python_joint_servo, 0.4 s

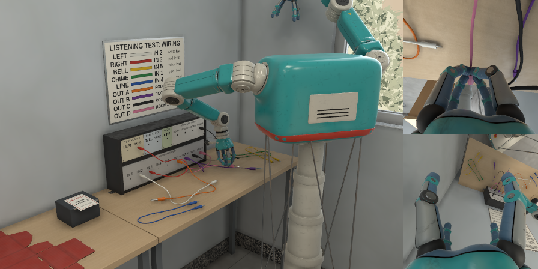R joints 136 27 -87 28 124 -115 -62, 481 -90 1487, 14 10 -98, -17 98 7, 126, tips 0 -73 123, 72 0 123, 0 72 123, -72 0 123. L joints 56 60 -93 113 72 -55 -110, 309 249 830, -12 -14 -98, 99 4 -13, 7, tips 0 6 120, 7 0 121, 0 -14 123, -14 0 123. Torso joints 549. Base. Camera -1316 776 1485, 93 -23 -29, -24 -97 -1
right.servo_j([2.368, 0.474, -1.525, 0.488, 2.160, -2.002, -1.083])
right.gripper.move(0.126)
right.move_thumb(0.000, -0.073, 0.123)
right.move_index(0.072, 0.000, 0.123)
right.move_middle(0.000, 0.072, 0.123)
right.move_ring(-0.072, 0.000, 0.123)
left.servo_j([0.975, 1.052, -1.628, 1.979, 1.252, -0.951, -1.921])
left.gripper.move(0.007)
left.move_thumb(0.000, 0.006, 0.120)
left.move_index(0.007, 0.000, 0.121)
left.move_middle(0.000, -0.014, 0.123)
left.move_ring(-0.014, 0.000, 0.123)
torso.move(0.549)
base.move(0.000, 0.000, 0.000)

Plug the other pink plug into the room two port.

right.servo_j([2.368, 0.472, -1.525, 0.485, 2.159, -2.003, -1.084])
left.servo_j([0.903, 1.208, -1.495, 2.232, 1.102, -1.003, -1.173])
left.gripper.move(0.000)
left.move_thumb(0.000, -0.015, 0.103)
left.move_index(-0.025, 0.000, 0.091)
left.move_middle(0.000, 0.023, 0.091)
left.move_ring(0.024, 0.000, 0.090)
